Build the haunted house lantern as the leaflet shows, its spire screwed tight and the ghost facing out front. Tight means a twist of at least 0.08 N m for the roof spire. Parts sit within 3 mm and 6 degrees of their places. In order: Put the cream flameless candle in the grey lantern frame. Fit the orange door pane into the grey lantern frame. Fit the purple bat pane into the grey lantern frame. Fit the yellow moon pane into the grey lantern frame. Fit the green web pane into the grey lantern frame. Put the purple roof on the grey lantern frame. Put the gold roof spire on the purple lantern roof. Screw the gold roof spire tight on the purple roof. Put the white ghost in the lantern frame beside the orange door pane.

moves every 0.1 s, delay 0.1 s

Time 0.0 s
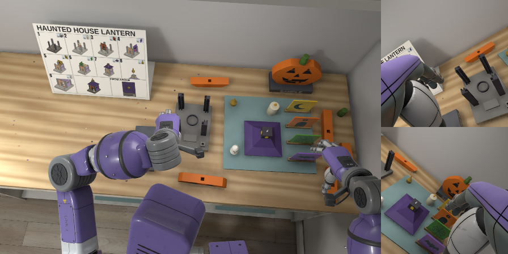C568 R587702302500600500494500600096t515488623i521606624m504606625r487607622e591686212 L486709328500600500506500400096t515512623i521394624m504394625r487393622e421695298

hold
R500498500e503502501 L500498500
R500492499e508503504 L500492499e500493499
R500485499e510500506 L500485499e501486497
R500479499e510495508 L500479499e502481496
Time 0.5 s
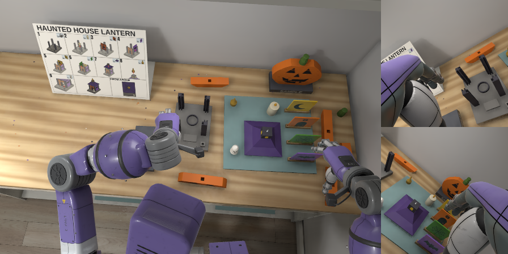C568 R587700302500600500494500600096t515488623i521606624m504606625r487607622e593687213 L486706327500600500506500400096t515512623i521394624m504394625r487393622e421694298

R500475500500500500500e508490509 L500474500501500500500e503478496
R500476500e506487507 L500475500e503479497
R500477500e505485505 L500476500e502479497
R500477500e504484505 L500477500e502479497
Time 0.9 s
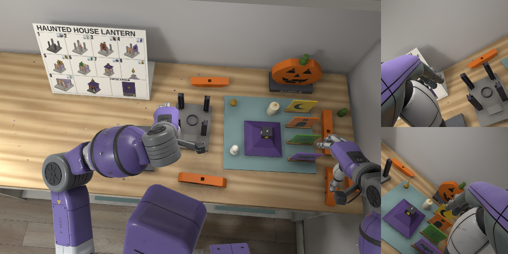C568 R587689302500600500494500600096t515488623i521606624m504606625r487607622e596683216 L486695327500600501506501400096t515512623i521394624m504394625r487393622e422685296

R500478500e504484504 L500478500e502480497
R500478500e503484503 L500479500e501480497
R500478501501500500500e503483504 L500478500e502480497
R500479500e503484503 L500479500e502481497
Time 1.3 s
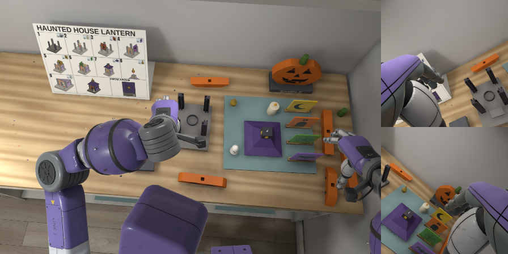C568 R587679302500600501494499600096t515488623i521606624m504606625r487607622e598675218 L486686327500600501506501400096t515512623i521394624m504394625r487393622e422676295

R500479500e503484504 L500479500e502481497
R500481501e503484504 L500481500e501483498
R500484501e504486504 L500484501e500484498
R500488501499500500500e505490505 L500489501499500500500e499486499
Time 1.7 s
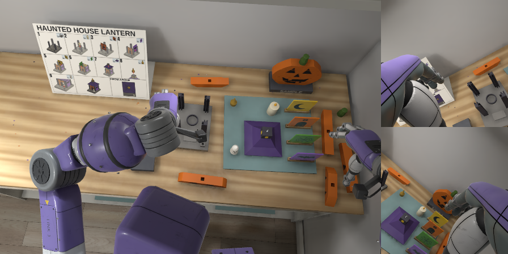C568 R587670302500600501494499600096t515488623i521606624m504606625r487607622e599668220 L486677327500600501506501400096t515512623i521394624m504394625r487393622e423668294

R500496501e504497506 L500497501
Re502502504 L500501501
R500501500
hold
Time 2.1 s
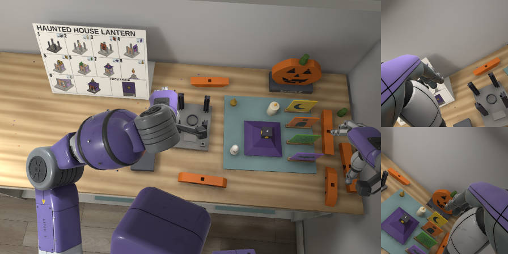C568 R587669302500600500494500600096t515488623i521606624m504606625r487607622e601667222 L486676328500600500506500400096t515512623i521394624m504394625r487393622e423665294

hold
B500500499
B506504491
B516510475
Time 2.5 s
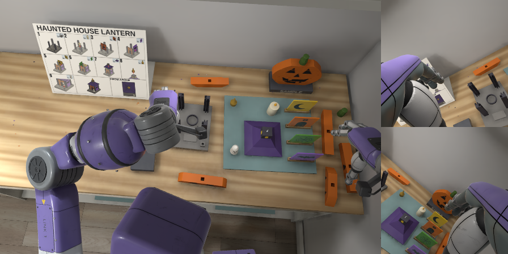C568 R588669302500600500494500600096t515488623i521606624m504606625r487607622e601667222 L486675328500600500506500400096t515512623i521394624m504394625r487393622e423665294

B528517458
R497500504 B536521445
L498501504 B539523440
B537521443
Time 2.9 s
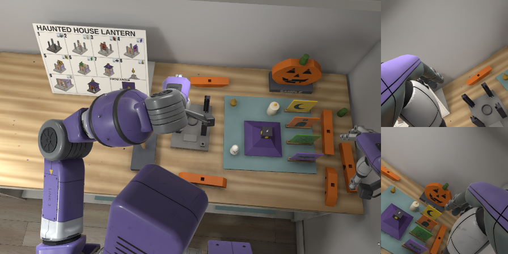C568 R591668299500600500507500600096t515488623i521606624m504606625r487607622e595667218 L494675338500600500493500400096t515512623i521394624m504394625r487393622e426665310

B530518453
B519511470
hold
hold
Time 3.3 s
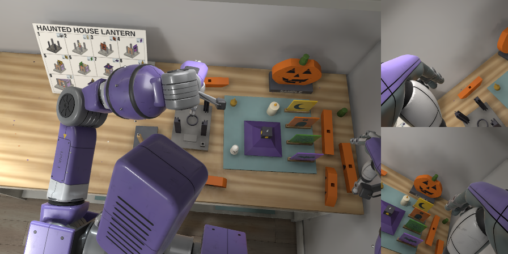C568 R594668297500600500520500598096t515488623i521606624m504606625r487607622e587667215 L503676347500600500480500402096t515512623i521394624m504394625r487393622e433665329

hold
hold
hold
hold
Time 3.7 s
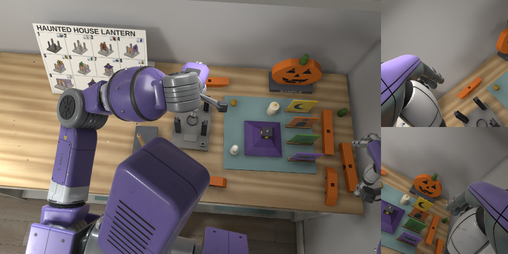C568 R595668296500600500519500598096t515488623i521606624m504606625r487607622e587667214 L503675346500600500481500402096t515512623i521394624m504394625r487393622e433665329

hold
hold
hold
hold
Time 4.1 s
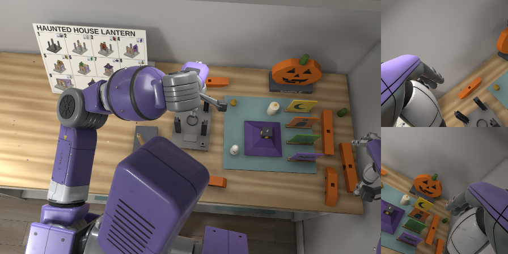C568 R595668296500600500519500598096t515488623i521606624m504606625r487607622e587667214 L503675346500600500481500402096t515512623i521394624m504394625r487393622e433665329

hold
R503503501
R509509505501502502500
R517518510502503504500
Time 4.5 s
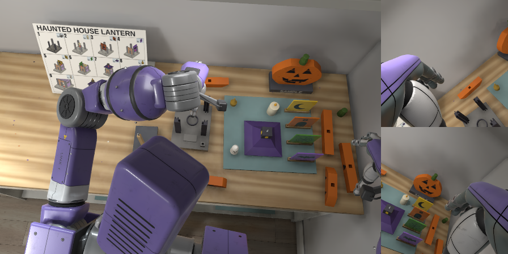C568 R595669296500600500520500598096t515488623i521606624m504606625r487607622e587667215 L503675346500600500481500402096t515512623i521394624m504394625r487393622e433665329

R524529516502504505500
R527539523502505506500
R526548532501505506500e513537524
R521555541501503505500e513540532
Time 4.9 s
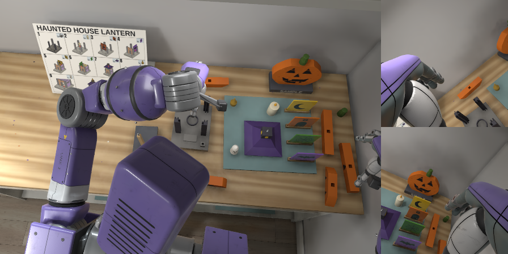C568 R605683304491600504526499597096t515488623i521606624m504606625r487607622e591677219 L503675346500600500481500402096t515512623i521394624m504394625r487393622e433665329

R513562551499502504500e511542540
R503562559498500501500e506538547
R491559565498497498500e500533550
R478553569498495495500e496526556
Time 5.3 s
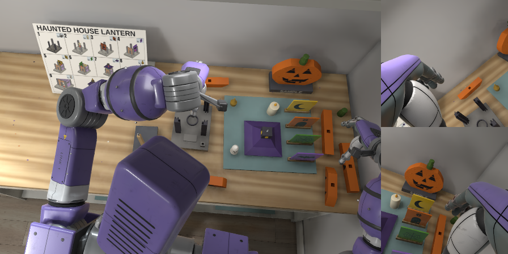C568 R609709327486599502527502596096t515488623i521606624m504606625r487607622e595694236 L503675346500600500481500402096t515512623i521394624m504394625r487393622e433664329

R470544567498494492500e491518554
R464535564498492489500e487513553
R463525557500492488500e485508548
R463518551501492488500e484505542
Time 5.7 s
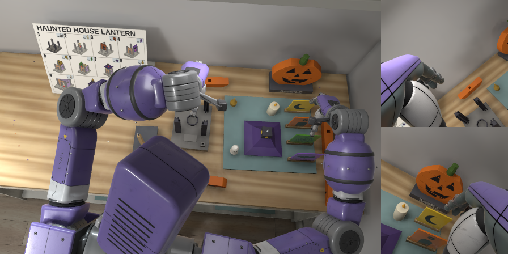C568 R596727355498600497517503598096t515488623i521606624m504606625r487607622e592703260 L503675346500600500481500402096t515512623i521394624m504394625r487393622e433665329

R469509539501493489500e486499533
R474505530501494490500e488497526
R484502518501496493500e492499515
R492501508501498497500e497499506
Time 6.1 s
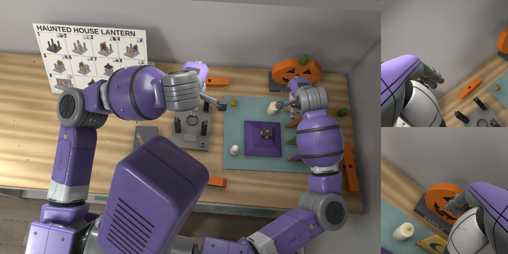C568 R584731371514599498508501600096t515488623i521606624m504606625r487607622e585703275 L503675346500600500481500402096t515512623i521394624m504394625r487393622e433665329

hold
hold
hold
hold
hold
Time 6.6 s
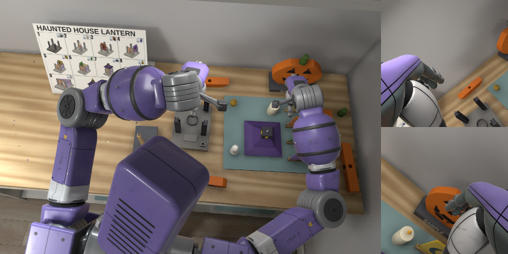C568 R583731372515599499507500600096t515488623i521606624m504606625r487607622e584703277 L503675346500600500481500402096t515512623i521394624m504394625r487393622e433665329

Ri501500500r500492501
Ri502500500m501500500r500462496
Ri502500500m502500500r502438471
Rr502449450
Rr503475455
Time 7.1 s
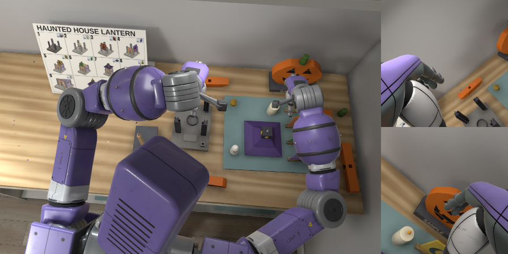C568 R583731372515599499507500600096t515488623i523605624m505606625r488551604e584703277 L503675346500600500481500402096t515512623i521394624m504394625r487393622e433665329

Rr501496475
hold
Rr500501496
R500500503t500505501i500491501m500494500 L496497499500501500500
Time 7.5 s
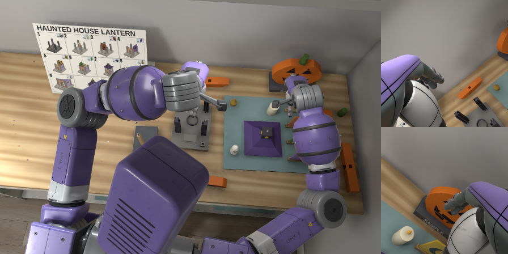C568 R583731372515599499507500600096t515488623i523606624m506606625r490540568e584703277 L503675346500600500481500402096t515512623i521394624m504394625r487393622e433665329

R499501508t500511501i500486501m500489500 L488490496500503500500e485490498
R498510513500499499500t500511501i501487500m500488500 L476488493500505500500e470483496
R497525516t500513500i501489500m500488500 L464491489500507500500e454480493
R497538516500499499500t500512500i500489500m500488500 L457496487500508500500e443484490
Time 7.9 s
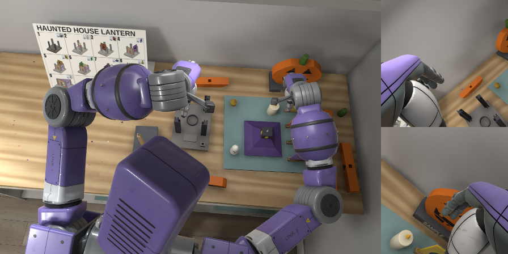C568 R583734376516599499506500600078t515499624i524590625m506594625r490540566e583703279 L496672344500600500475500403096t515512623i521394624m504394625r487393622e427661328

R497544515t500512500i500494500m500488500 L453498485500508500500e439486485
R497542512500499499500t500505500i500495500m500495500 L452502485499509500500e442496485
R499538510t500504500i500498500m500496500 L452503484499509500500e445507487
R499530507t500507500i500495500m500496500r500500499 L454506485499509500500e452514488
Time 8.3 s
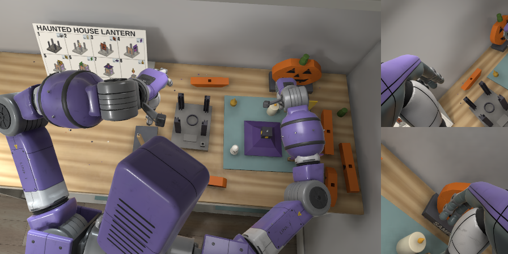C568 R581752382516599499505501600056t515511624i524581625m506582625r490540566e578710284 L476672337500600501463501407096t515512623i521394624m504394625r487393622e402656323

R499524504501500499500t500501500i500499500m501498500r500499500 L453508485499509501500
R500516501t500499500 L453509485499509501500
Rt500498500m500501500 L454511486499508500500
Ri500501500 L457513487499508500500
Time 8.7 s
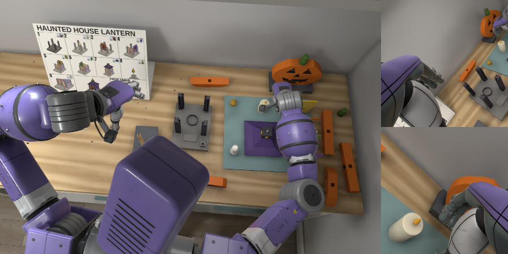C568 R581761383517598499505500600052t515513624i524580625m507580625r490540566e576714285 L456675331500600500451501413096t515512623i521394624m504394625r487393622e381664316

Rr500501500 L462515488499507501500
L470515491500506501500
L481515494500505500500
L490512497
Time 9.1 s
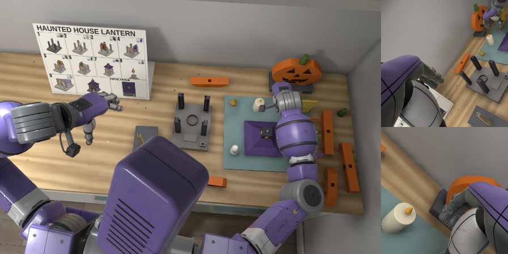C568 R581761383517598499505500600052t515513624i524580625m506580625r490540566e576714285 L441682326500600501443501418096t515512623i521394624m504394625r487393622e365674306

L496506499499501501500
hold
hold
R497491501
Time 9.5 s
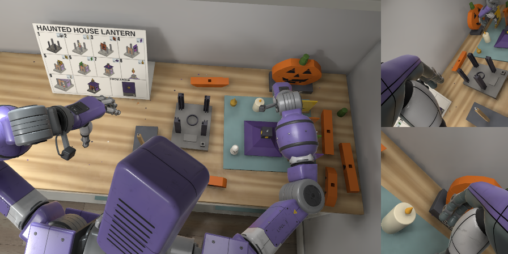C568 R581761383517598499505500600052t515513624i524580625m506580625r490540566e576714285 L439684325500600500441500419096t515512623i521394624m504394625r487393622e362677303

R492483503
R482482506
R472488508
R471500508
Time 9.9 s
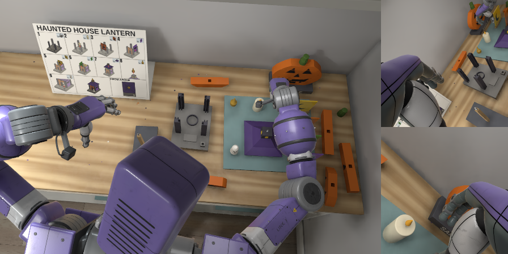C568 R576755385517598500505499600052t515513624i524580625m506580625r490540566e576712286 L439684325500600500441500419096t515512623i521394624m504394625r487393622e362677304

R476511507
R485517505
R493516503
R498510500
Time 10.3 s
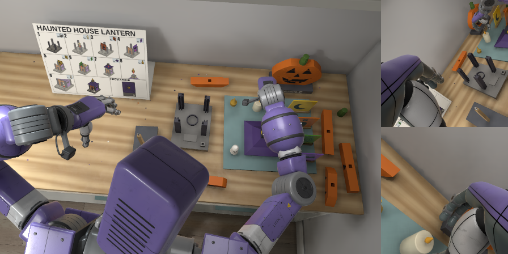C568 R567759387517598499505500600052t515513624i524580625m506580625r490540566e572715290 L439684325500600500441500419096t515512623i521394624m504394625r487393622e362677304

hold
R500501500
hold
R500502500
R500508500
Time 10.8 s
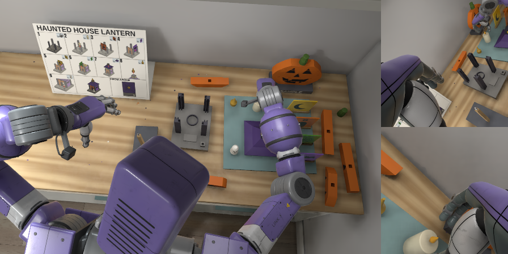C568 R567761387517598499505500600052t515513624i524580625m506580625r490540566e571716290 L439684325500600500441500419096t515512623i521394624m504394625r487393622e362677304

R500516500499500500500
R499520500
R499519500
R500519500
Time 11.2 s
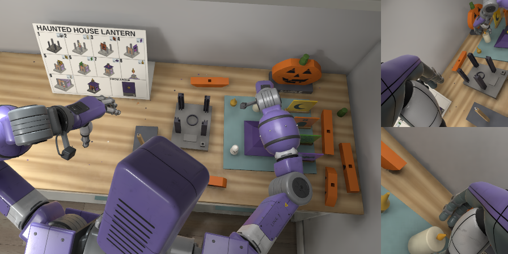C568 R567767387517598498505501600052t515513624i524580625m506580625r490540566e570718290 L439684325500600500441500419096t515512623i521394624m504394625r487393622e362677304

R501517500
R500510500
hold
hold
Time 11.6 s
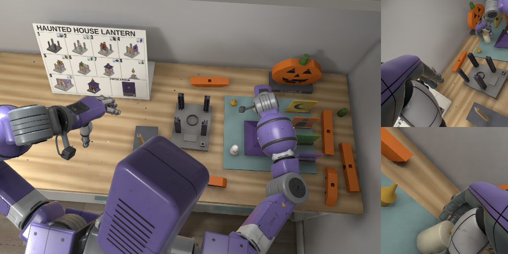C568 R567773387517598498505501600052t515513624i524580625m506580625r490540566e568721290 L439684325500600500441500419096t515512623i521394624m504394625r487393622e362677304

R500500500
Rt500503500i500497500m500497500
Rt500509500i500492500m500491500
Rt500501500i500499500m500498500
Rt500507499i500497499m500497499r500500499
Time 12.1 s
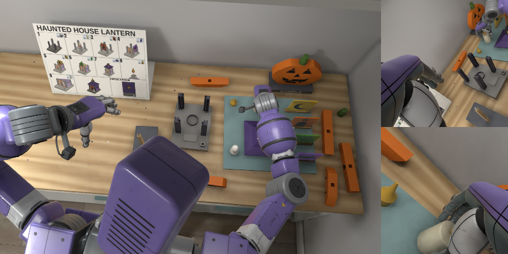C568 R567773387517598499505501600045t515516624i524577625m506577625r490540566e568721290 L439684325500600500441500419096t515512623i521394624m504394625r487393622e362677304

Rt500501500i500497500m500497500r500499500
Rt500504500i500495500m500495500
Rt500503500i500496500m500496500
Rt500504500i500496500m500497500
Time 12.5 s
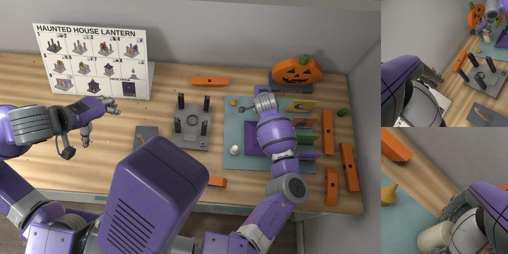C568 R567773387517598499505501600037t515520624i524573625m506572625r490540566e568721290 L439684325500600500441500419096t515512623i521394624m504394625r487393622e362677304

Rt500505499m500497499r500501499
Rt501513497i499494499m500494498r500500497
Rt502521495i499491498m500491497
Rm500491497r500500497
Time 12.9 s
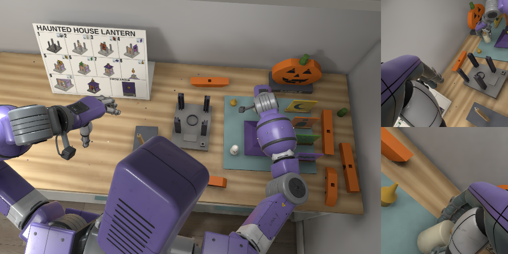C568 R567773387517598499505501600032t515523624i524570625m506570625r490540564e568721290 L439684325500600500441500419096t515512623i521394624m504394625r487393622e362677304

R500498500t501520495i499489498m500489497r500500497
R500491500t501519495i498489497r500500497
R500483500t501518495r500500497
R500480500t501516496i499492498m500492497r500501497
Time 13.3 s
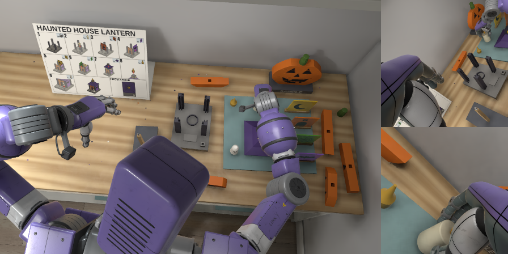C568 R567771387517598499505501600031t515524624i524570625m506569625r490540560e569720290 L439684325500600500441500419096t515512623i521394624m504394625r487393622e362677304

R500481500t501514497m500493498r500501497e505490500
R501488500t501513497i499493499e504492500
R500496500i499494499r500501498
Rt501512498
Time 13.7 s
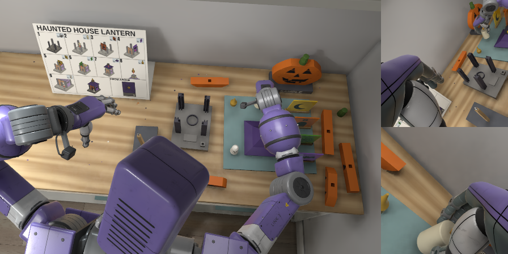C568 R567765387517598499505501600031t515523624i524570625m507569625r490541557e571717290 L439684325500600500441500419096t515512623i521394624m504394625r487393622e362677304

Rt501511498m499494498r500502499
R499498500t501510498i499495499
R493489498t501510498m500495498
R486478496t501509498
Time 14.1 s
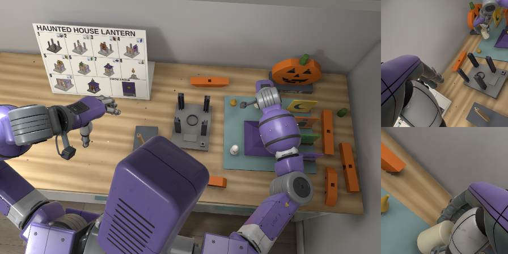C568 R566764387517598498505501600032t515523624i524570625m506569625r490543556e570717290 L439684325500600500441500419096t515512623i521394624m504394625r487393622e362677304

R475471494501500500500m500496499
R464467492501501500500t500510498
R458467490t500512498m500495499
R455469490500501500500i499494498m500494498
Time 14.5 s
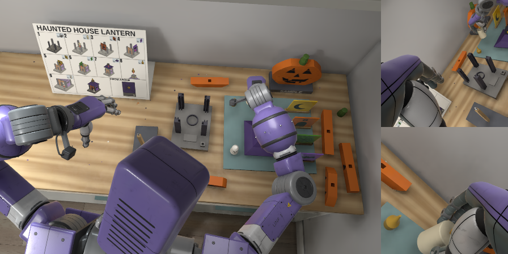C568 R554751384518598500506499600032t515523624i524570625m506569625r490543556e572714290 L439684325500600500441500419096t515512623i521394624m504394625r487393622e362677304

R454473489500501500500e491490512
R452473489500501500500t501511498e488489515
R451476489e485491516
R449479488500501500500
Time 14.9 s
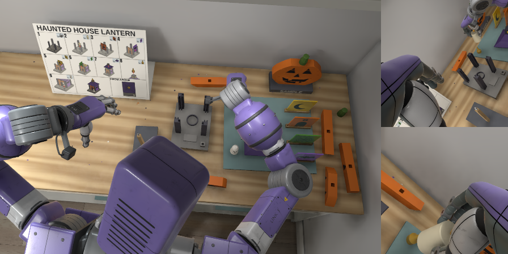C568 R534739379518598500507498600031t515523624i524569625m506569625r490543556e568710295 L439684325499600500441499419096t515512623i521394624m504394625r487393622e362677304

R449484488t501513497
R447491488500501500500
R448502488m500494498
R453514489500501500500t501514497e475507513
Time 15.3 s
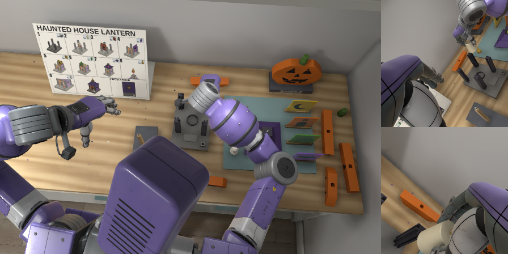C568 R512734374518598501509498600031t515523624i524570625m506569625r490543556e559709302 L439684325499600500441500419096t515512623i521394624m504394625r487393622e362677304

R467532492500501500500e482515506
R481546496500501500500e490522499
R493551498e496525493
R498546499e499523492
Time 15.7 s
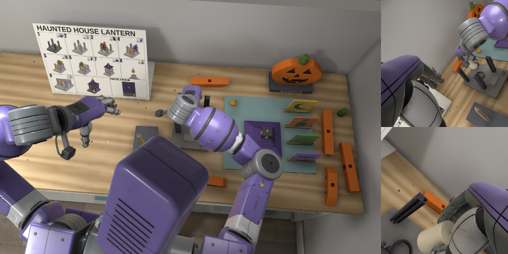C568 R499749371518598500510498599031t515523624i524570625m506569625r490543556e550715305 L439684325500600500441500419096t515512623i521394624m504394625r487393622e362677304

R500538499e500518492
R500529500e500513494
R500514501
hold
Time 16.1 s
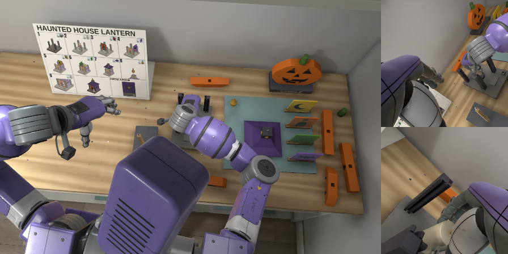C568 R499764371518598500510498599031t515523624i524570625m506569625r490543556e550723302 L439684325500600500441500419096t515512623i521394624m504394625r487393622e362677304

hold
hold
R500504500499500500500
R500508500498501499500
R500509500
